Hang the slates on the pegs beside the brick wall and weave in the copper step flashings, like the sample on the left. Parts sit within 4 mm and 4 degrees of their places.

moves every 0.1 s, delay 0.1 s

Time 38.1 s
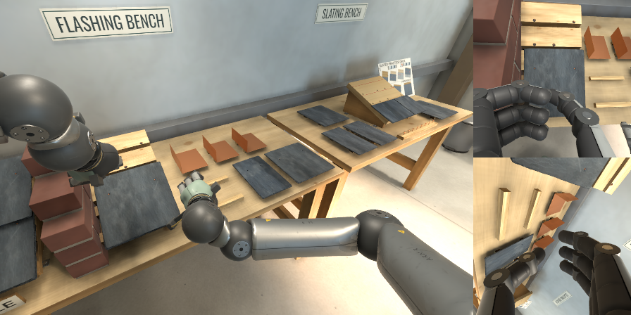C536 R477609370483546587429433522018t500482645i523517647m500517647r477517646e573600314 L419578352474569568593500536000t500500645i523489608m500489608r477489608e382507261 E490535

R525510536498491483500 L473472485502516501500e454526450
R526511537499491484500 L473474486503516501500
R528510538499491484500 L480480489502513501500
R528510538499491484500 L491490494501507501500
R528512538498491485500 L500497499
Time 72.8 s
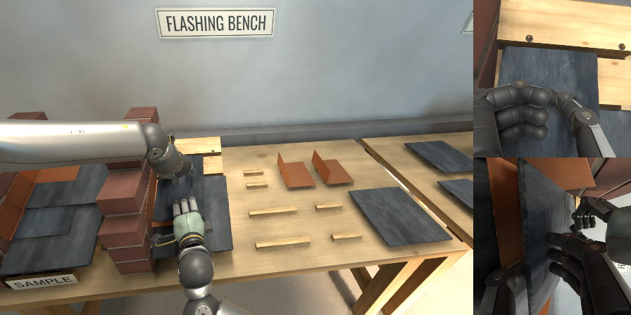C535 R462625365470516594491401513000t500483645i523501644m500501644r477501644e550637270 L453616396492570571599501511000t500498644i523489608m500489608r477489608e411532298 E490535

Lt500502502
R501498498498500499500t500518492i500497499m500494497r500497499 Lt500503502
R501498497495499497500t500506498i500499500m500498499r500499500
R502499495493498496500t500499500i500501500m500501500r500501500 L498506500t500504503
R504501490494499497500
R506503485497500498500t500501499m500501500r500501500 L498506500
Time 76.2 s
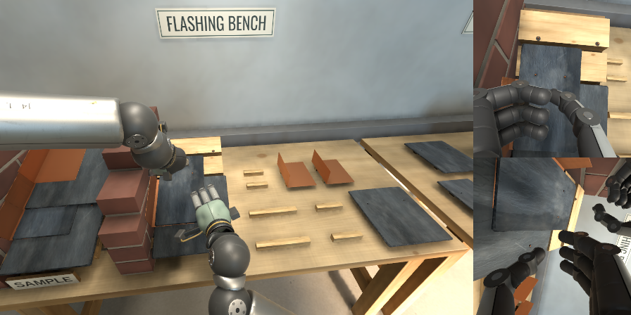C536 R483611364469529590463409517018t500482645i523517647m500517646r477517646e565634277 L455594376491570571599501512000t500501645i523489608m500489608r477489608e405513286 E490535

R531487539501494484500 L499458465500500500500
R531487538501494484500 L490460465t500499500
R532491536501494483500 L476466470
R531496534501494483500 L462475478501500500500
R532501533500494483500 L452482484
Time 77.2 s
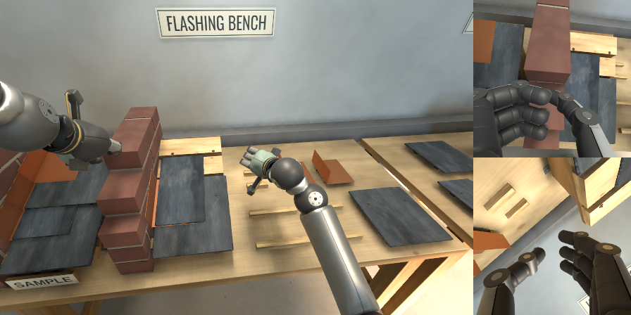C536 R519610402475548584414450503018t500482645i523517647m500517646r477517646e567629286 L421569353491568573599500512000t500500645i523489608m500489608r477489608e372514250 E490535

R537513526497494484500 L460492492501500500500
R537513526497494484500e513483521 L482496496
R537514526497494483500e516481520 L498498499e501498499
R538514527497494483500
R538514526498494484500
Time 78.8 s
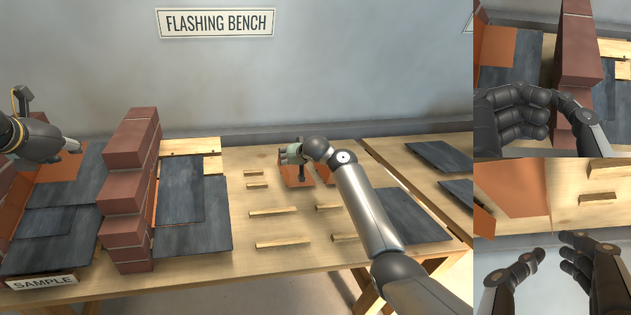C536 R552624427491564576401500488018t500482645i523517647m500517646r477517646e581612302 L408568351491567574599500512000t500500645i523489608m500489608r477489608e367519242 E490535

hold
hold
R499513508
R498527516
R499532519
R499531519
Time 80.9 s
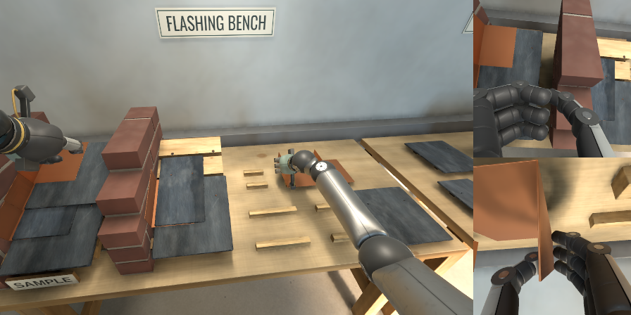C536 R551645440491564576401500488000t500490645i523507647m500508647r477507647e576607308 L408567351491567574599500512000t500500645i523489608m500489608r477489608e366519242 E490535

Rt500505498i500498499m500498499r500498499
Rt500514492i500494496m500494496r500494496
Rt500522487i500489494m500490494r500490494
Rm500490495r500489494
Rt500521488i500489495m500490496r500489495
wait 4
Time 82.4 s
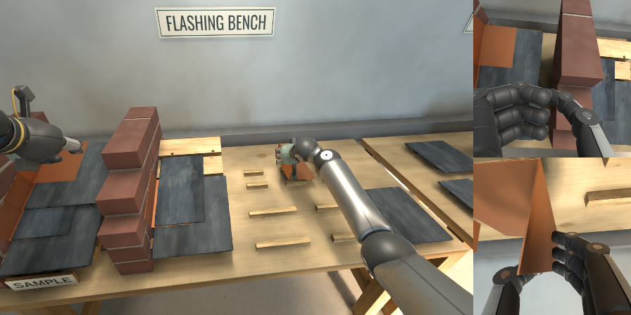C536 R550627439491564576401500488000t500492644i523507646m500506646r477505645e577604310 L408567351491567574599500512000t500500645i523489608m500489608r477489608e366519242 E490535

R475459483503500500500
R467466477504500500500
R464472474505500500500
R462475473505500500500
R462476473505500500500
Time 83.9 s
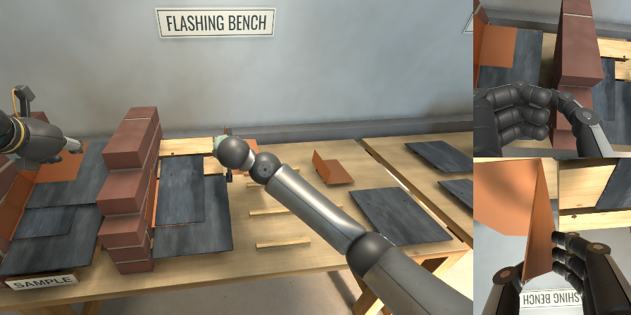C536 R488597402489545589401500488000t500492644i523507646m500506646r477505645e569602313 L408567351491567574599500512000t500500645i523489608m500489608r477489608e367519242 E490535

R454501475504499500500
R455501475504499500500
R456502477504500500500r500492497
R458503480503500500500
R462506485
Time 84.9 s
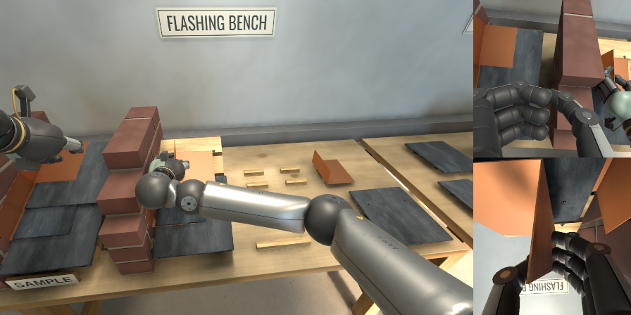C536 R452602387489537592401500488000t500492644i523507646m500506646r477505646e548589320 L408567351491567574599500512000t500500645i523489608m500489608r477489608e367518242 E490535

hold
hold
R495504507500503495500
R492510514501506491500
R493512511501504493500
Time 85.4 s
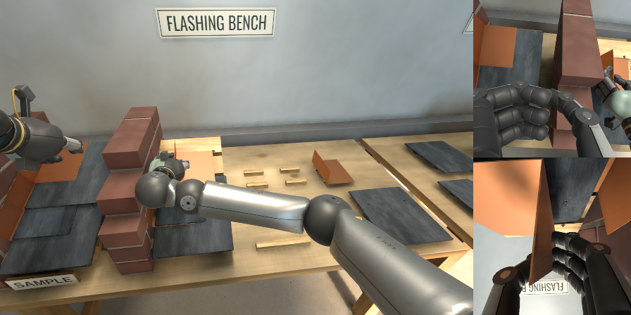C536 R450604389494538592400504491000t500492644i523507646m500506646r477505646e541587319 L408567351491567574599500512000t500500645i523489608m500489608r477489608e367519242 E490535

R498511505
R502509502500500499500
R503508501
R502505498
R501502496
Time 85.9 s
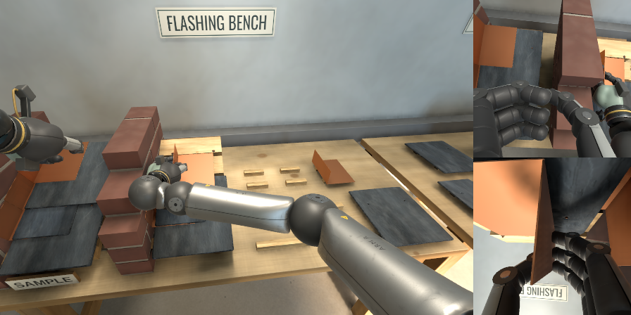C536 R449610392498538593401509494000t500492644i523507646m500506646r477504646e539588319 L408567351491567574599500512000t500500645i523489608m500489608r477489608e367518242 E490535

R501500496
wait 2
Rt500516492i500490496m500492497r500494497
Rt500506498i500496499m500497499r500498499
Rt500499500i500501500m500501500r500501500
hold
Rm500501500r500501500
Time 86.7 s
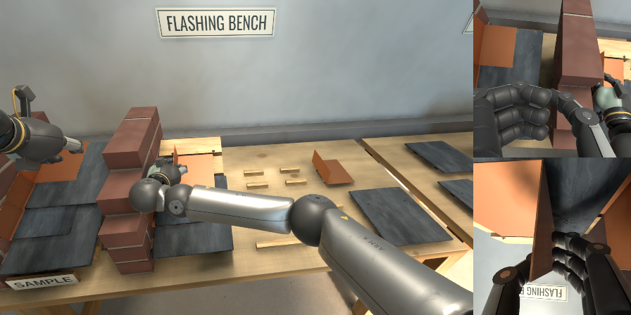C536 R449610391498538593401509494000t500490645i523509646m500507646r477506646e540588319 L408567351491567574599500512000t500500645i523489608m500489608r477489608e367518242 E490535

Rt500500499i500501500m500501500r500501500
Rt500498500i500503500m500503500r500503500
Rt500492500i500508500m500507500r500508500
R501499499t500490500i500509500m500509500r500510500
R501499499500500501500t500492500i500506500
Rr500505501
Rm500502501
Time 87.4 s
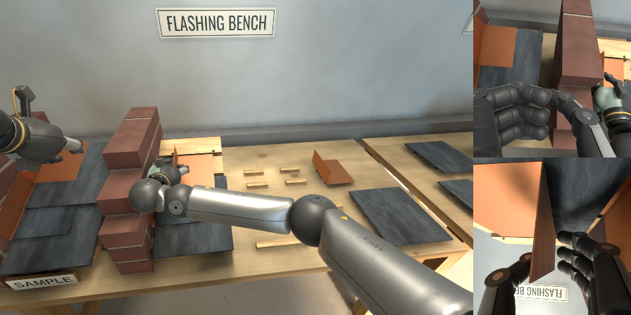C536 R449610391497538593401509494017t500482644i523517646m500516646r477516646e540588319 L408567351491567574599500512000t500500645i523489608m500489608r477489608e367518242 E490535

hold
Rr500501500
R502497498500499500500
R503487492499494504500
R505477486499488508500
R508473484499484509500
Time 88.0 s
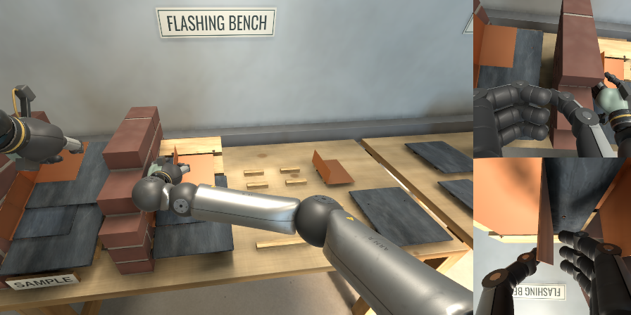C536 R450606388487538591401503485019t500480645i523517646m500517647r477518647e547590319 L408568351491567574599500512000t500500645i523489608m500489608r477489608e367518242 E490535

R509475485499483509500
R512483492499483508500
R515492498499483507500e531532482
R517499502499483507500e528530480
R517502505499483508500e527523482
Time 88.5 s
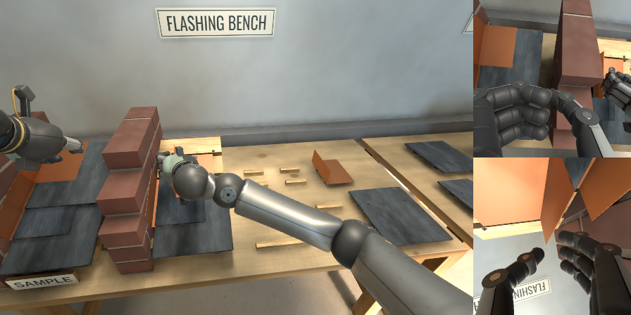C536 R455598385454536581412489454019t500480645i523517646m500517647r477518647e565604312 L408567351491567574599500512000t500500645i523489608m500489608r477489608e367519242 E490535

R516510508499483508500e526515486
R514519511499484507500
R508529515499485506500
R500533515499486506500
R488525507500491504500
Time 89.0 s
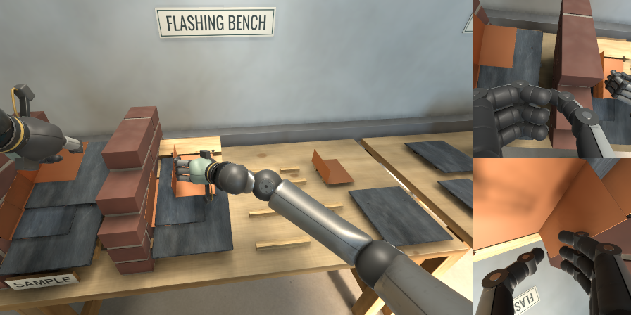C536 R459610391428531563431478431019t500480645i523517646m500517647r477518647e575609307 L408567351491567574599500512000t500500645i523489608m500489608r477489608e367518242 E490535

R477513499500496502500
R472504493
R471501491i500501501m500501500
R474500492
R477500494
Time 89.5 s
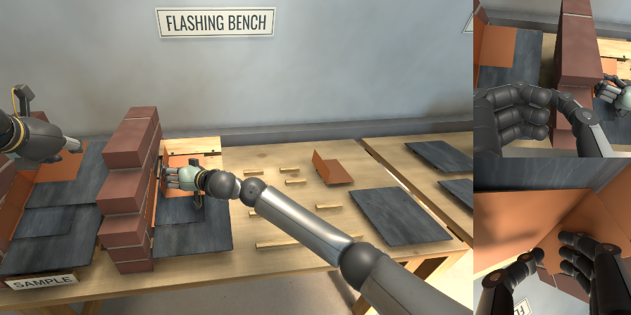C536 R446614389425529560434476429019t500480645i523517647m500517647r477517646e565611307 L408567351491567574599500512000t500500645i523489608m500489608r477489608e367518242 E490535

R482500495m500501500 L501499499
R487499496
R494498498
hold
Ri500501500r500502501
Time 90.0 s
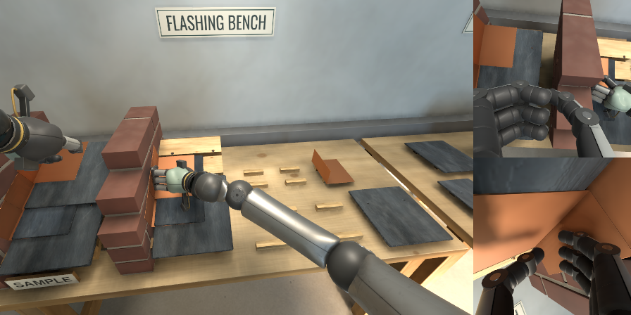C536 R440614388426529560434477429018t500480645i523517647m500516646r477516646e560611308 L408567351491567574599500512000t500500645i523489608m500489608r477489608e367519242 E490535

Rm500502500r500503501
R502497499m500503500
R518486498i500502500r500504501
R537476497i500501500m500503501
R550479495501502502500m500501501r500500499
R553487491501503504500m500499500r500499499
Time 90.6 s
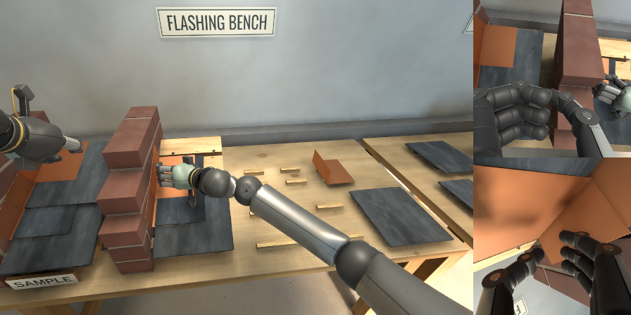C536 R451607387426529561433477429021t500480645i523518647m500519647r477520647e572610306 L408567351491567574599500512000t500500645i523489608m500489608r477489608e367518242 E490535

R553494489501505506500
R552498487502506506500
R552501486502505507500
R552501487502505507500
R553502487502506507500
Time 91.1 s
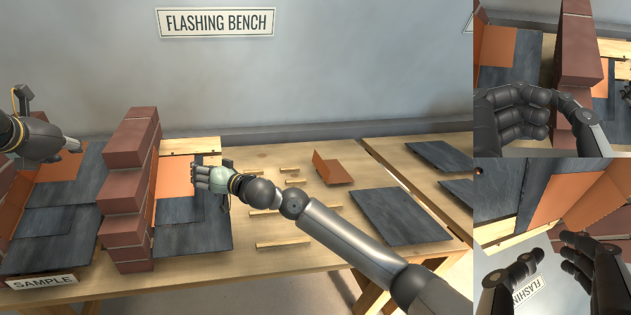C536 R479606381429520567430471435020t500480645i523518647m500518647r477518646e596615292 L408567351491567574599500512000t500500645i523489608m500489608r477489608e367519242 E490535

R553502487502506507500 L502499500
R553501487502506507500 L509497507
R552501487501506506500 L516496514499500500500
R552502487501506507500 L519496518
R552503487500506507500 L519495518499500500500
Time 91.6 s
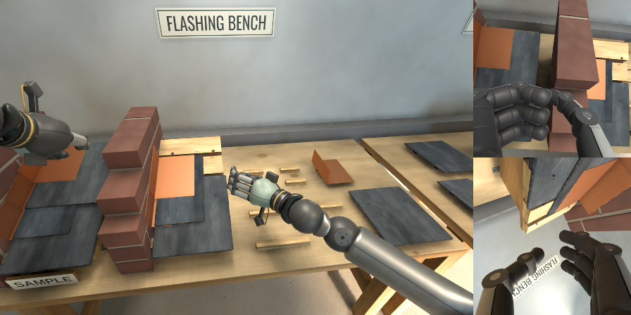C535 R507607375435510575427463442020t500480645i523518647m500518647r477518646e618610273 L412566355491568573599500512000t500500645i523489608m500489608r477489608e371515249 E490535

R552504487498507507500e533475469 L519495517499500500500
R552505487496507508500 L519495517499500500500
R552506487494508509500 L518496517499500500500
R552508487492508509500 L519498516499500500500
R551508488490508509500 L519498516e520491519
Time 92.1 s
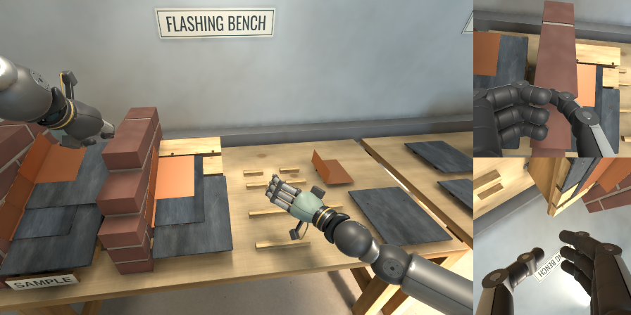C536 R536610368444507583427448455020t500480645i523518647m500518647r477518646e635593257 L422565366491570571599500512000t500500645i523489608m500489608r477489608e380510261 E490535

R550509489489508510500 L519499515499500500500
R545508489490508509500 L517500513
R541508490491507508500 L516501511
R540507490490507508500e500423536 L516502511e508500509
R544508490489508509500e491427538 L517503513500500499500e517499516
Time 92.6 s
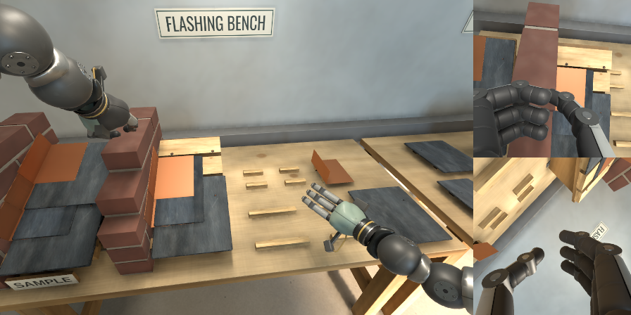C535 R560616363453515587433430476020t500480645i523518647m500518647r477518646e641556264 L432565374491570570599501512000t500500645i523489608m500489608r477489608e389507270 E490535

R551506490489509509500e488442524 L519504513
R553509488489509509500e488458516 L521504512
R555508488489510509500 L522504511
R553509488488510510500 L521505511
R552509488488509510500 L520507511
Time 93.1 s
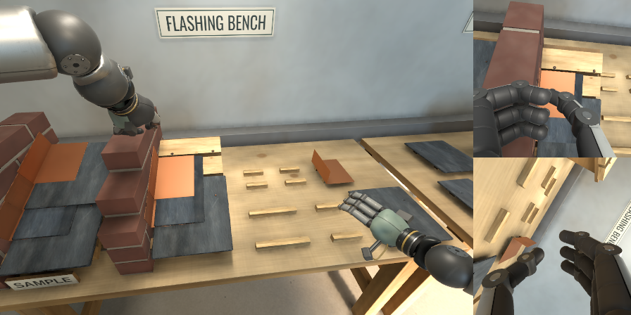C536 R588621357462527589445416502020t500480645i523518647m500518647r477518646e635532272 L443567381491571570599500512000t500500645i523489608m500489608r477489608e400507278 E490535

R551509488489509509500 L520506512
R551509488489509509500e495487501 L520507512
R551509488488508510500e495490502 L520508511
R551508489488508510500e497493500 L519510510
R550508489488508509500e500497498 L518511510
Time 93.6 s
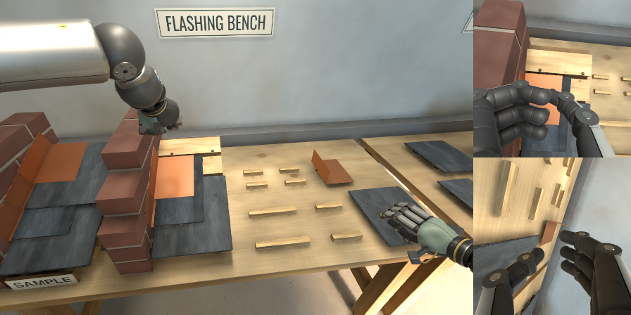C536 R616626351469541586464411529020t500480645i523518647m500518647r477518646e633525272 L454572388491571570599500512000t500500645i523489608m500489608r477489608e411509286 E490535

R551508488488509509500e501500498 L517513510
R550508488489509509500e503504497 L516515509
R540507490491507508500 L512513507
R520503495495504504500 L505506503
R504500498 L500501499
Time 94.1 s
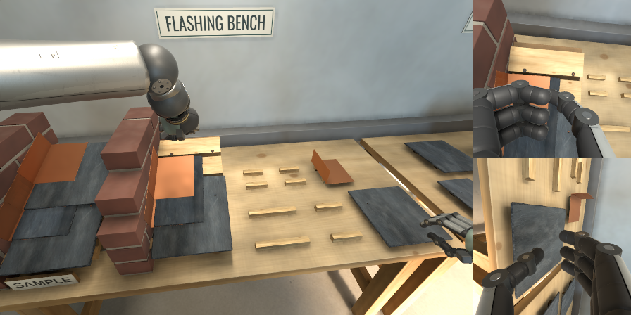C536 R640632346473553581483415550020t500480645i523518647m500518647r477518646e633526270 L462579394491571570599500512000t500500645i523489608m500489608r477489608e418513291 E490535

L498499498
L498499498
hold
hold
L499499498
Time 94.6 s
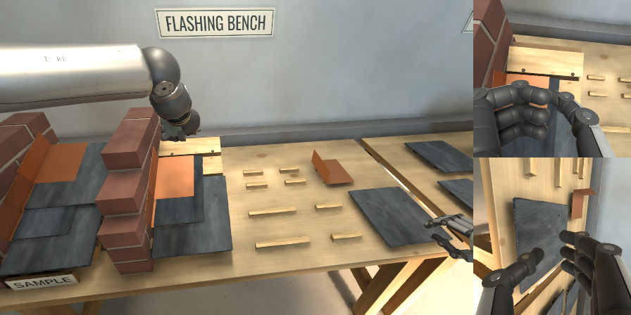C536 R641632346474553581484415550020t500480645i523518647m500518647r477518646e634526270 L463579394491571570599500512000t500500645i523489608m500489608r477489608e418513292 E490535

hold
hold
hold
hold
R512517498
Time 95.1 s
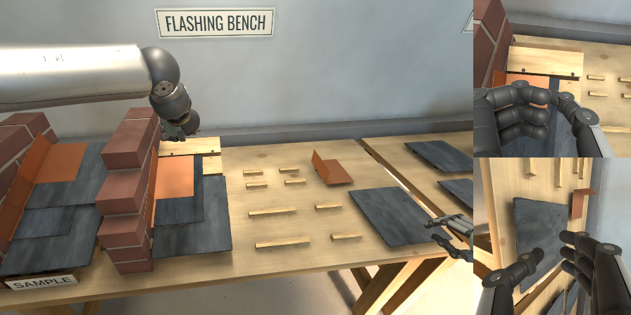C536 R641632346474553581484415550020t500480645i523518647m500518647r477518646e633526270 L462579394491571570599500512000t500500645i523489608m500489608r477489608e418513291 E490535

R525536497
R531545496
R529542498
R520534506
R511524515
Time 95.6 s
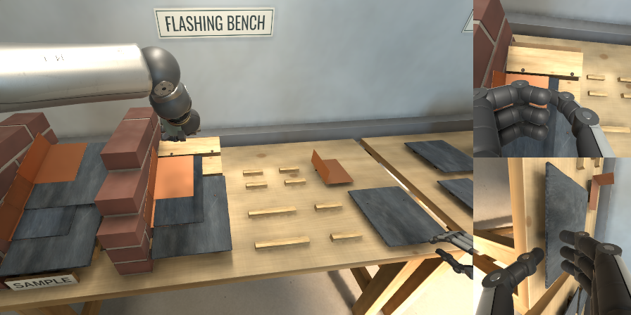C536 R654653347473553581484415550020t500480645i523518647m500518647r477518646e641552262 L462579394491570570599500512000t500500645i523489608m500489608r477489608e417513291 E490535

R501512521
R494503523
R491498523
R491499521
R492498521
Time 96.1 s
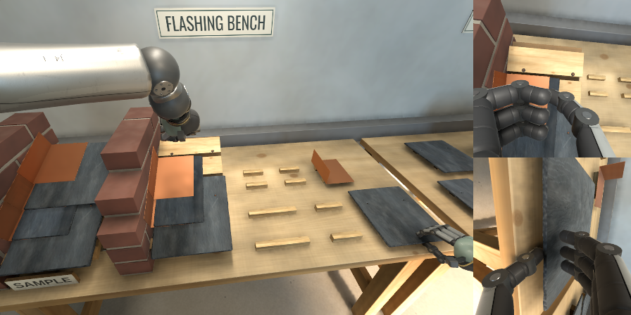C536 R653657359473553581484415550020t500480645i523518647m500518647r477518646e642560260 L462579394491571570599500512000t500500645i523489608m500489608r477489608e417513291 E490535

R493498519
R495498512
R497498504
Rt500501500
hold
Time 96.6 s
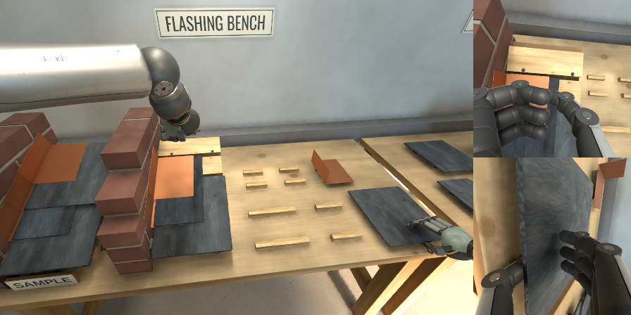C536 R651657365474553581483415550021t500479645i523518647m500518647r477518646e642563260 L462579394491570570599500512000t500500645i523489608m500489608r477489608e417513291 E490535

Rt500500501i500498500m500498500r500499500
Ri500495500m500495500r500496500
Rt500499500i500495500
Rt500500499i500495500m500495500r500496501
Ri500495500m500495500r500496501
Ri500495500m500495500r500495500
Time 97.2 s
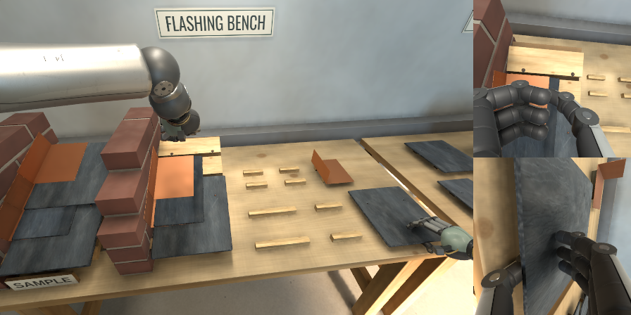C536 R651656365474553581483415550016t500479645i523512647m500512647r477514647e642563260 L462579394491571570599500512000t500500645i523489608m500489608r477489608e417513291 E490535

Ri500494500m500495500r500494500
Ri500494500m500495500r500494500
Ri500495500m500495500r500495500
Ri500499499m500499499r500499499
Rt500510497i500495497m500496498r500496498
Rt500519493i500491495m500492496r500492496
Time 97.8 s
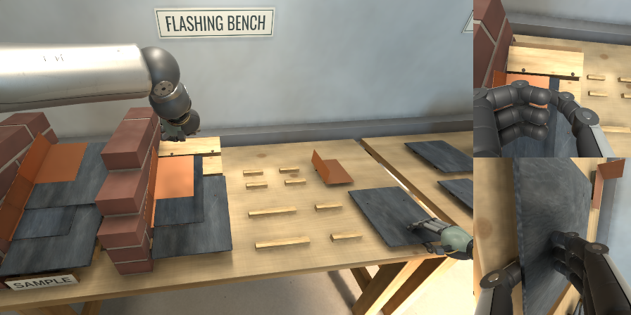C536 R651656365474553581484415550011t500479644i523507647m500507647r477508647e642563260 L462579394491571570599500512000t500500645i523489608m500489608r477489608e417513291 E490535

Rt500524490i500487494m500488495r500489495
Rt500520491i500487494m500488494r500489495
R499498498500500500500i500486494m500486494r500487495
R500493498507500502500
R500487498514500504500r500488494
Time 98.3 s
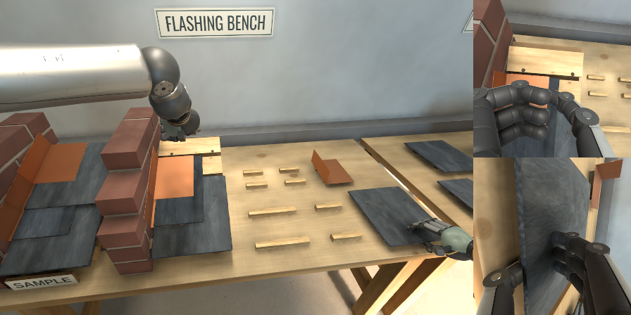C536 R651655365472547584485412545004t500484643i523505646m500505646r477506646e642565259 L462579394491571570599500512000t500500645i523489608m500489608r477489608e417513291 E490535

R500485497517500506500
R500483498518500506500t500519491m500490495r500492496
R499485498519500506500
R499486499520501506500
R499488498520501506500
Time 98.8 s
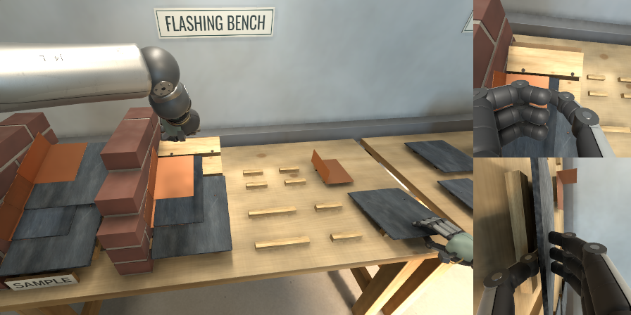C536 R651648365469513594497401513000t500486642i523503646m500503645r477503645e638585253 L462579394491571570599500512000t500500645i523489608m500489608r477489608e417513291 E490535

R499487498519500505500
R499486498520500505500
R498484499520500506500t500516494i500488494m500490495
R494482498519500506500
R489478499518500505500t500515495i500486493m500489494
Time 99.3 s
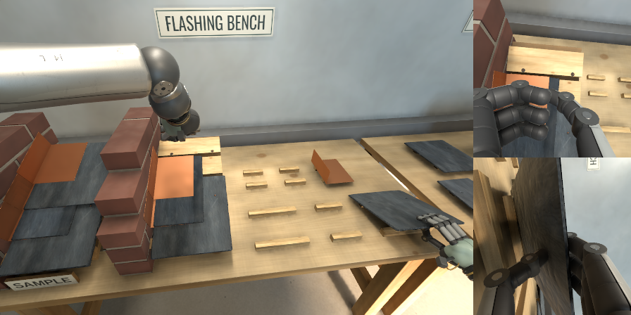C536 R650641365470476592508403478000t500487641i523505647m500504646r477503645e622610256 L462579394491571570599500512000t500500645i523489608m500489608r477489608e417513291 E490535

R476470500513500504500
R463463500508500502500t500514495m500488493r500490495
R454461498505500502500
R451461498504500502500
R450461500504500502500
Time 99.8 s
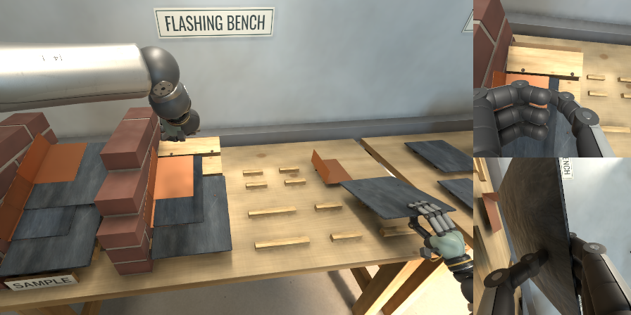C536 R631625365472465589512406467000t500487641i523504647m500504646r477504646e633597250 L462579393491570570599500512000t500500645i523489608m500489608r477489608e417513291 E490535

R450463500504499502500
R451462500505499502500
R451462499
R452462499505500502500
R452463499
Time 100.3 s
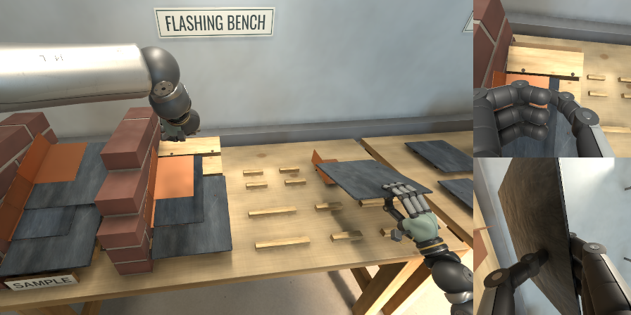C536 R606606365474461588514408464000t500487641i523504647m500504646r477504646e639581252 L462579393491571570599500512000t500500645i523489608m500489608r477489608e417513291 E490535

R450465500505499502500i500486492m500487493
R448469501
R446477504
R444484506
R443491508503499501500t500513496
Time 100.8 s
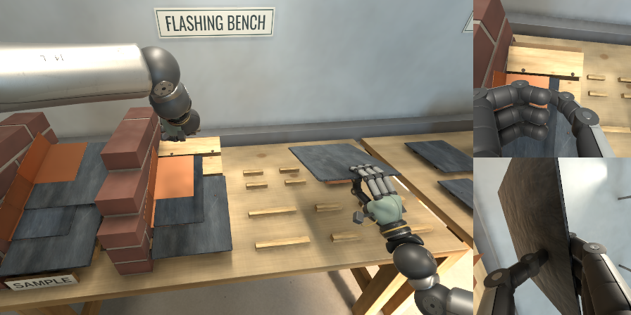C536 R578594368474459588515409462000t500487641i523504646m500504646r477504646e637587254 L462579394491571570599500512000t500500645i523489608m500489608r477489608e418513291 E490535

R441494509
R441496510
R441497510e464547519
R440497510e460543522
R440497510e456540522
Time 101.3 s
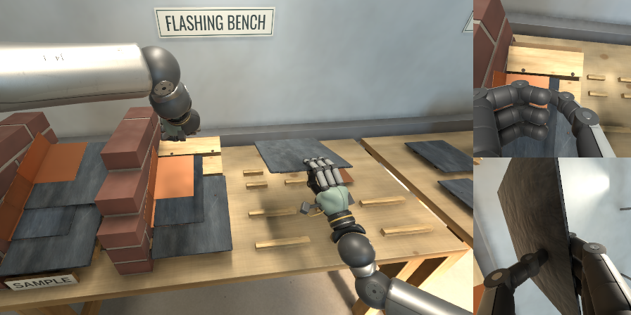C536 R547592374474458587515409461000t500487641i523504646m500504646r477504646e621611261 L463579393491571570599500512000t500500645i523489608m500489608r477489608e418513291 E490535

R440496510e452536523
R440497509e451532523
R440497509e448528524
R441497509i500485491m500486492e447522523
R441495510e445517522
